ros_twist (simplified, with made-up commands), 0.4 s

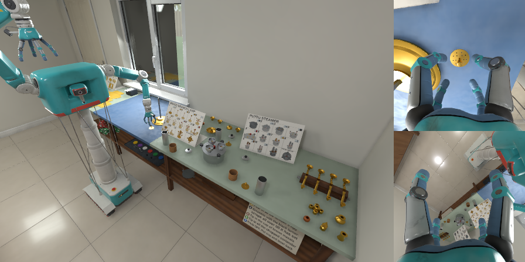R 365 -209 787, 0 0 -100, 0 100 0, 126, tips 0 -73 123, 72 0 123, 0 72 123, -72 0 123. L 278 442 66, 1 0 -100, 62 -79 0, 63, tips 0 38 124, 38 0 124, 0 -39 123, -38 0 124. Base. Camera 1570 -493 970, -51 66 -55, 79 61 0

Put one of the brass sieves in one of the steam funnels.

right_twist: {linear: {x: 0.000, y: 0.000, z: 0.000}, angular: {x: 0.00, y: 0.00, z: 0.00}}
right_gripper: {position: 0.126}
right_thumb: {thumb_x: 0.000, thumb_y: 0.000, thumb_z: 0.000}
right_index: {index_x: 0.000, index_y: 0.000, index_z: 0.000}
right_middle: {middle_x: 0.000, middle_y: 0.000, middle_z: 0.000}
right_ring: {ring_x: 0.000, ring_y: 0.000, ring_z: 0.000}
left_twist: {linear: {x: -0.004, y: -0.002, z: -0.073}, angular: {x: 0.00, y: 0.00, z: 0.00}}
left_gripper: {position: 0.030}
left_thumb: {thumb_x: 0.000, thumb_y: -0.031, thumb_z: -0.002}
left_index: {index_x: -0.033, index_y: 0.000, index_z: -0.003}
left_middle: {middle_x: 0.000, middle_y: 0.033, middle_z: -0.003}
left_ring: {ring_x: 0.033, ring_y: 0.000, ring_z: -0.003}
cmd_vel: {linear: {x: 0.000, y: 0.000}, angular: {z: 0.000}}
